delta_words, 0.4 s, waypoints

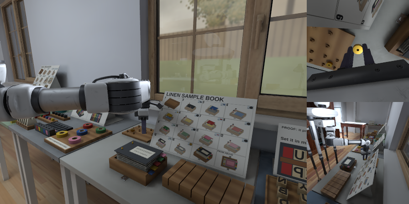R -50 315 787, 0 100 1, 2 1 -100, 25. Base. Camera 392, 0 21 98, 100 1 0

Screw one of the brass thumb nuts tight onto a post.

R left 23 up 23 near 91 ccw 43 close 12
